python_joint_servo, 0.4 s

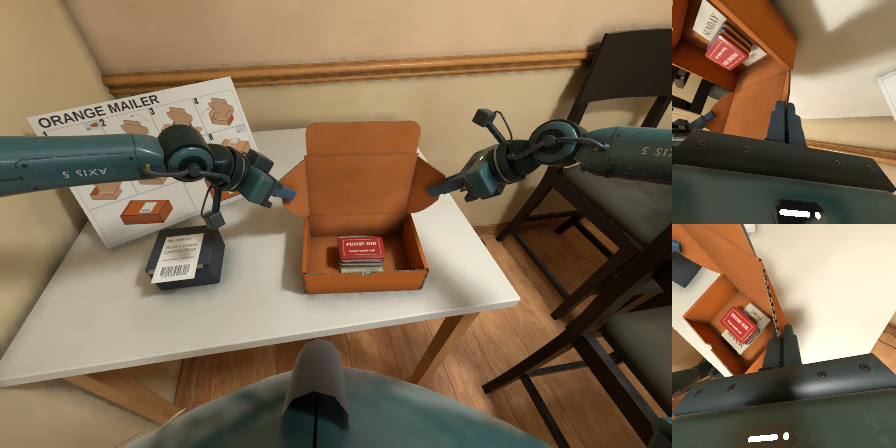R joints 104 60 -120 97 -61 31 -32, 552 -228 163, 43 55 -72, 78 -63 -2, 2. L joints 95 41 -108 100 -96 31 12, 555 70 164, 43 -56 -71, 78 63 -2, 2. Torso joints 399. Base. Head -3 46. Camera 109 -4 528, 70 -4 -72, -5 -100 0
right.servo_j([1.817, 1.044, -2.097, 1.694, -1.060, 0.542, -0.559])
right.gripper.move(0.002)
left.servo_j([1.662, 0.720, -1.889, 1.741, -1.673, 0.533, 0.203])
left.gripper.move(0.002)
torso.move(0.399)
base.move(0.000, 0.000, 0.000)
head.move(-0.051, 0.798)

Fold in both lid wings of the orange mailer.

right.servo_j([2.070, 0.952, -2.423, 1.882, -1.693, 0.347, 0.405])
right.gripper.move(0.000)
left.servo_j([1.687, 0.656, -1.904, 1.867, -2.155, 0.713, 0.933])
left.gripper.move(0.000)
